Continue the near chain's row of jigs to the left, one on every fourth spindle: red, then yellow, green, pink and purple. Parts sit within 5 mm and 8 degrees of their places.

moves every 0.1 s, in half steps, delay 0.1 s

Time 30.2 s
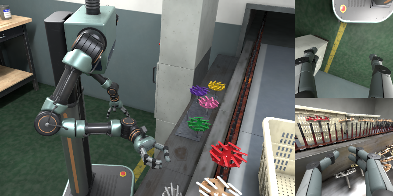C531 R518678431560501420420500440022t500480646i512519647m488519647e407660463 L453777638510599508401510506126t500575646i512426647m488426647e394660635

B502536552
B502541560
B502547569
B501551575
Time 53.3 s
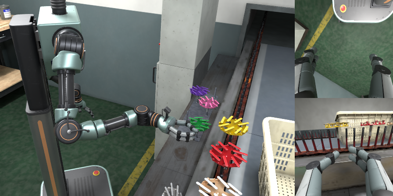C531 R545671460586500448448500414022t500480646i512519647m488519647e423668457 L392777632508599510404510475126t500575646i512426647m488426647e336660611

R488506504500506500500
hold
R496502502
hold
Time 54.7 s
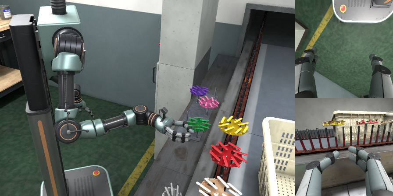C531 R542673461583499444444500417022t500480646i512519647m488519647e421671463 L392777632508599510404510475126t500575646i512426647m488426647e336660611

B516526536
R503498510 B522538553
B525544561
B526545563
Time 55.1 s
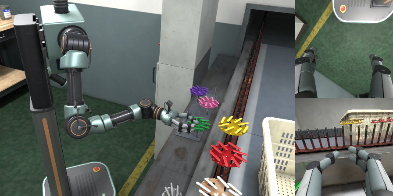C531 R555673490589499454454500411022t500480646i512519647m488519647e436671483 L386777644506599511407510465126t500575646i512426647m488426647e332660619

B524540556
B517528540
B508514521
hold
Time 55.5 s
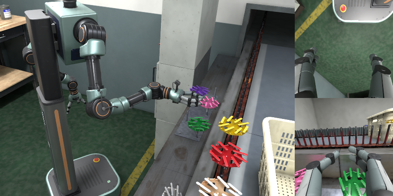C531 R566673533594499466466500406022t500480646i512519647m488519647e448671504 L377778661505599511413509452126t500575646i512426647m488426647e328660626

hold
hold
hold
hold
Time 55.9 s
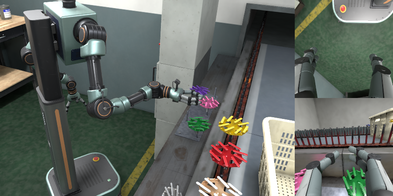C531 R566673531594499467467501406022t500480646i512519647m488519647e448671503 L377777659505599512413510452126t500575646i512426647m488426647e328660625

hold
hold
hold
R491506500500504500500
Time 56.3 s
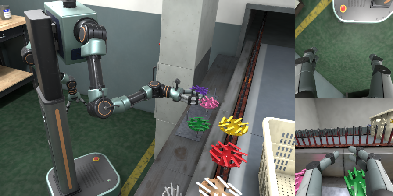C531 R566673532594499467467500406022t500480646i512519647m488519647e448671503 L377777660505599511413510452126t500575646i512426647m488426647e328660625

R482518505500508500500
R467534510500516500500
R453550513500522500500
R442566514500528500500
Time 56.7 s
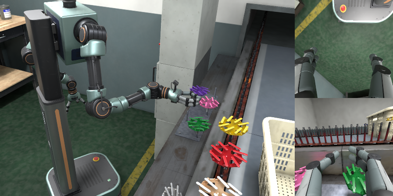C531 R561678533591500459459500409022t500480646i512519647m488519647e441676513 L377777660505599511413510452126t500575646i512426647m488426647e328660625

R441578512500530500500
R445586510500528500500
R454590506500524500500
R468590499
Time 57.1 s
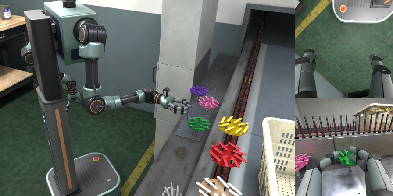C531 R549694535582499442442500418022t500480646i512519647m488519647e435680530 L377777660505599511413510452126t500575646i512426647m488426647e328660625

R481584494
R493562490
R500544491
R505526493
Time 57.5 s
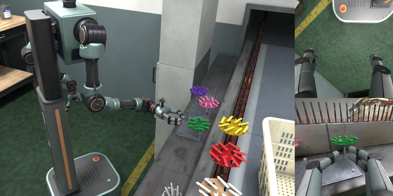C531 R546709534579499439439500421022t500480646i512519647m488519647e436680532 L377777660505599511413510452126t500575646i512426647m488426647e328660625

R504514495
R504506498
hold
R500502500
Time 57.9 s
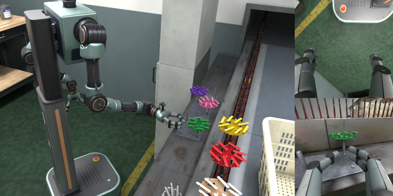C531 R547712533579499439439500421022t500480646i512519647m488519647e437680533 L377777660505599511413510452126t500575646i512426647m488426647e328660625

R499500498
hold
hold
R508500494500502500500
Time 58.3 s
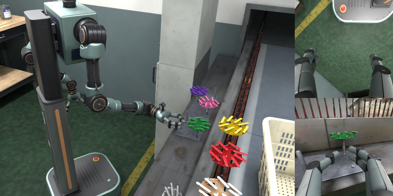C531 R547713533579500439439500421022t500480646i512519647m488519647e438680533 L377777660505599511413510452126t500575646i512426647m488426647e328660625

R518500486
R535502473
R549502464501500502500
R559502456
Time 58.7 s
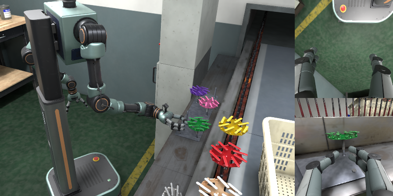C531 R553713528579500439439500421022t500480646i512519647m488519647e444680530 L377777660505599511413510452126t500575646i512426647m488426647e328660625

R556500456
R543500465
R530498476
R516498487
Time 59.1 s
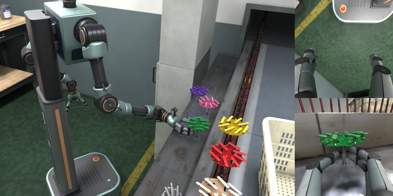C531 R563714521579500439439500421022t500480646i512519647m488519647e452678527 L377777660505599511413510452126t500575646i512426647m488426647e328660625

R510498493
R504498495
R503498496
hold
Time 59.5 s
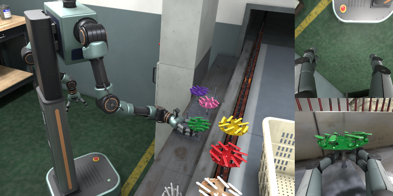C531 R564714520579500439439500421022t500480646i512519647m488519647e453678526 L377777660505599511413510452126t500575646i512426647m488426647e328660625

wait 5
R501498502t500505500i500494500m500494500
R501496502
R501494502t500505500i500494500m500494500
Rt500505500i500494500m500494500
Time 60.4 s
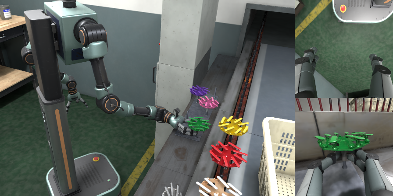C531 R564713520579500439439500421012t500485646i512514647m488514647e453678526 L377777660505599511413510452126t500575646i512426647m488426647e328660625

R500496500t500505500i500494500m500494500
R500496500t500503499i500497499m500497499
R500494500t500508496i500493496m500493496
R500494500t500514493i500489494m500489494
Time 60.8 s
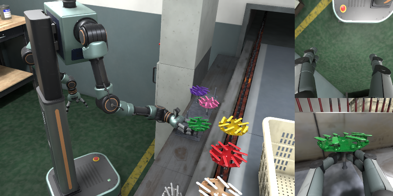C531 R564713520579500439439500421009t500486646i512512647m488512647e453678526 L377777660505599511413510452126t500575646i512426647m488426647e328660625

R500488500t500515493i500488495m500488495
R498482501i500488495m500488495
R498474501
R498470501
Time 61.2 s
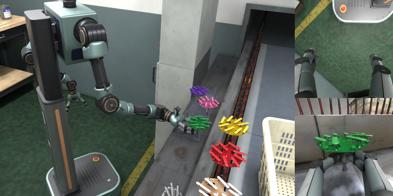C531 R565710520579501439439500421008t500487645i512512646m488512647e452678525 L377777660505599511413510452126t500575646i512426647m488426647e328660625

R498470501
R498476501
R498484501
hold
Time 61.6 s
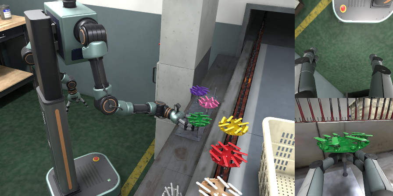C531 R564705520579501439439500421008t500487645i512512646m488512647e451678523 L377777660505599511413510452126t500575646i512426647m488426647e328660625

hold
hold
R498486501
R498472501
R500450500
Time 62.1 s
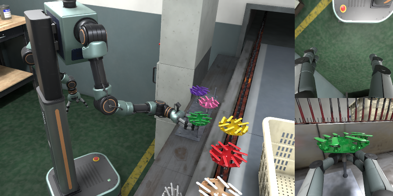C531 R564703520579500439439500421008t500487645i512512646m488512647e451678522 L377777660505599511413510452126t500575646i512426647m488426647e328660625

R501434497
R505418488
R513412478
R522412464
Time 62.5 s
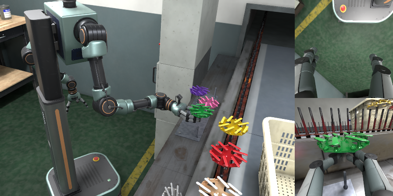C531 R566688518579501439439500421008t500487645i512512646m488512647e452675514 L377777660505599511413510452126t500575646i512426647m488426647e328660625

R530408453499500498500
R533408447
R533408447
R535410446
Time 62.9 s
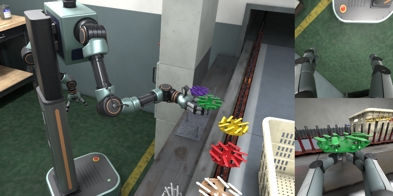C531 R573670507579500439439500421008t500487645i512512646m488512647e461665498 L377777660505599511413510452126t500575646i512426647m488426647e328660625

R536414448
R541412445499498498500
R546418445
R553428446
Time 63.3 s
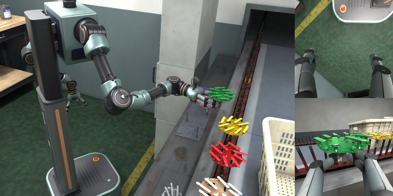C531 R581653496580499440440500420008t500487645i512512646m488512647e473646483 L377777659505599511413510452126t500575646i512426647m488426647e328660625

R554442452
R548460462
R536478475
R524490485
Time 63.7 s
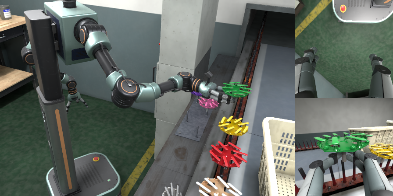C531 R591646488580500440440500420008t500487645i512512646m488512647e478637480 L377777659505599511413510452126t500575646i512426647m488426647e328660625

R512494494
R505496497
R502496499
hold
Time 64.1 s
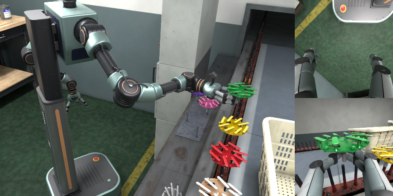C531 R594645486580500440440500420008t500487645i512512646m488512647e479638481 L377777659505599511413510452126t500575646i512426647m488426647e328660625

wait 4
R495494503
hold
hold
hold
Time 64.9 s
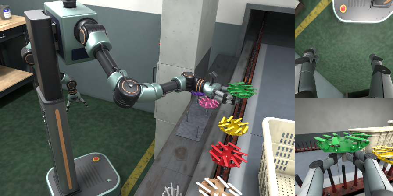C531 R594645487580500440440500420008t500487645i512512646m488512647e479638481 L377777659505599511413510452126t500575646i512426647m488426647e328660625

hold
hold
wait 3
R502504504
R505512504
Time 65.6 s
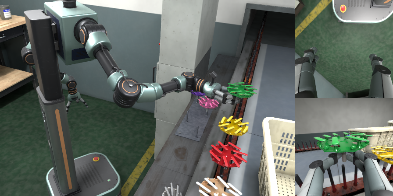C531 R594645487580499440440500420008t500487645i512512646m488512647e479638481 L377777659505599511413510452126t500575646i512426647m488426647e328660625

R505520504
R502520504
R501516502500498500500
R504506498
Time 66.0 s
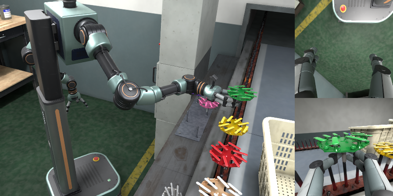C531 R595650487580500440440500420008t500487645i512512646m488512647e479644485 L377777659505599511413510452126t500575646i512426647m488426647e328660625

R503500496
R504502498
R502500499
R502500499
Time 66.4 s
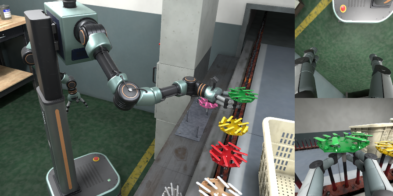C531 R596651486580500440440500420008t500487645i512512646m488512647e479644485 L377777659505599511413510452126t500575646i512426647m488426647e328660625

R498500501
R496504502
R496506502
R496504502
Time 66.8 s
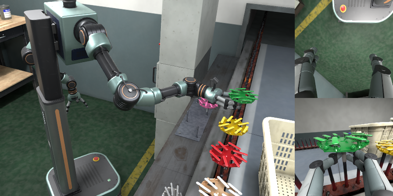C531 R597652486580500440440500420008t500487645i512512646m488512647e479645486 L377777659505599511413510452126t500575646i512426647m488426647e328660625

R496500502
hold
hold
R496506502
R496516502
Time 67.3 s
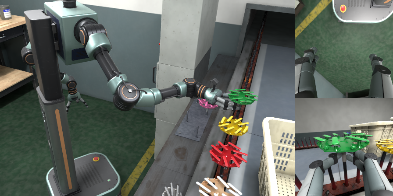C531 R596653486580500440440500420008t500487645i512512646m488512647e478646487 L377777659505599511413510452126t500575646i512426647m488426647e328660625

R498528501
R498532501
R496530502
R496522502
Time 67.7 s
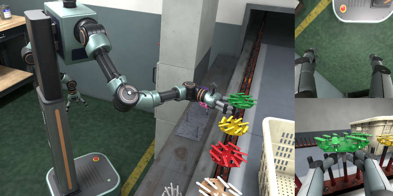C531 R596659486580500440440500420008t500487645i512512646m488512647e477650490 L377777659505599511413510452126t500575646i512426647m488426647e328660625

R496510502
R496502502
hold
R496496502
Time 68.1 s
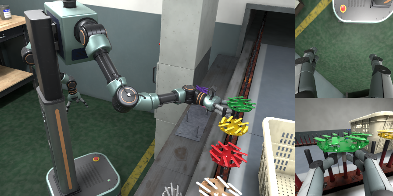C531 R596662486580500440440500420008t500487645i512512646m488512647e477652490 L377777659505599511413510452126t500575646i512426647m488426647e328660625

Rt500511496i500491497m500491497
R496498502t500504499i500497499m500497499
Rt500499500i500501500m500501500
R498498501t500498500i500502500m500502500
R498500501t500497500i500503500m500503500
hold
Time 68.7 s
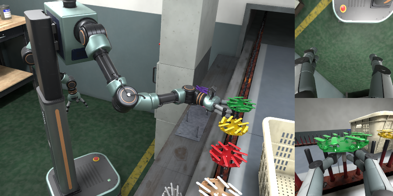C531 R596662486580500440440500420011t500485646i512514647m488514647e477652491 L377777659505599511413510452126t500575646i512426647m488426647e328660625

R498500501i500502500
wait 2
Rt500499500
hold
R496498502
R487498509
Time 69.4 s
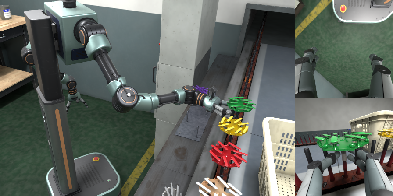C531 R596662486580500440440500420016t500483646i512516647m488516647e477652491 L377777660505599511413510452126t500575646i512426647m488426647e328660625

R474498520t500498500i500503500m500503500
R455498534
R440500549
R434510563500498500500
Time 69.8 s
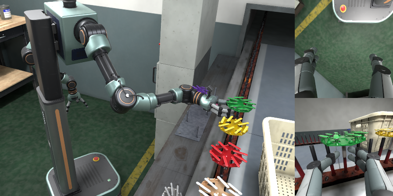C531 R590663491580500440440500420020t500481646i512518647m488518647e472653489 L377777659505599511413510452126t500575646i512426647m488426647e328660625

R436520573500494500500
R446534584500488500500
R458544589500482500500
R468550591500480500500
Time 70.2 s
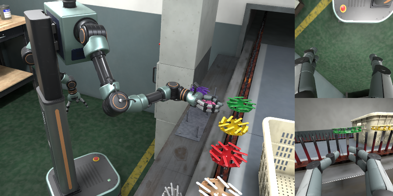C531 R578668507584500445445500416021t500480646i512519647m488519647e463663495 L377777660505599511413510452126t500575646i512426647m488426647e328660625

R471554593499478498500
R472556595499476498500
R473558592500476500500
R475556591500476500500
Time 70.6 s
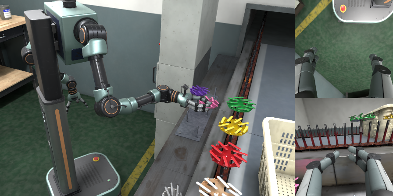C531 R573679526591499459459500409021t500480646i512519647m488519647e452673509 L377777660505599511413510452126t500575646i512426647m488426647e328660625

R476560593500476500500
R478560592500476500500
R480562593500478500500
R486562590500482500500
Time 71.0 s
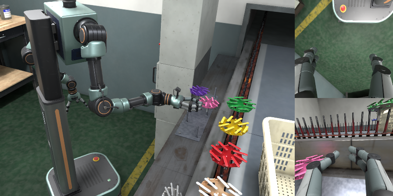C531 R568692545596499474474500404021t500480646i512519647m488519647e444678523 L377777660505599511413510452126t500575646i512426647m488426647e328660625

R488564591500488500500
R493564587
R496560581
R495556565502496504500m500498499
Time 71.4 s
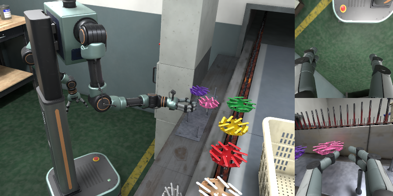C531 R566703564598498480480499402023t500480646i512519647m488522648e444680540 L377777660505599511413510452126t500575646i512426647m488426647e328660625

R500544547
R503522528
R503510514
R500504504
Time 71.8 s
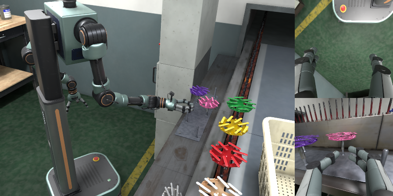C531 R566712573598500482482500402021t500480646i512519647m488519647e446680546 L377777660505599511413510452126t500575646i512426647m488426647e328660625

R499502503
hold
hold
hold
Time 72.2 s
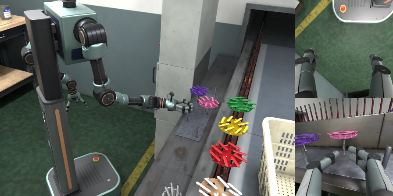C531 R566713574598500482482500402021t500480646i512519647m488519647e447680547 L377777660505599511413510452126t500575646i512426647m488426647e328660625

hold
hold
R500500496
R502500495
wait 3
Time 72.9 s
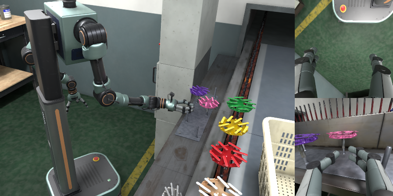C531 R566713573598500482482500402021t500480646i512519647m488519647e447680546 L377777660505599511413510452126t500575646i512426647m488426647e328660625

R508500498
R522500495
R543500492
R560502490500502500500
R570500487
